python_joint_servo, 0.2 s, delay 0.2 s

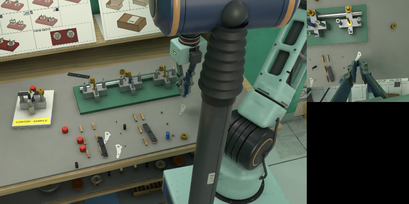R joints 60 44 79 120 -50 62 30, 431 3 103, 0 0 -100, 25 -97 0, 11. Torso joints 299. Camera -565 379 979, 72 -20 -66, -24 -97 2
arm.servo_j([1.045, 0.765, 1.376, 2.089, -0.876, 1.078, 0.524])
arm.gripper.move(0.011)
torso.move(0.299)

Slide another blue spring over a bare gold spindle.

arm.servo_j([0.805, 0.834, 1.275, 1.726, -0.840, 1.245, 0.553])
arm.gripper.move(0.008)
torso.move(0.300)
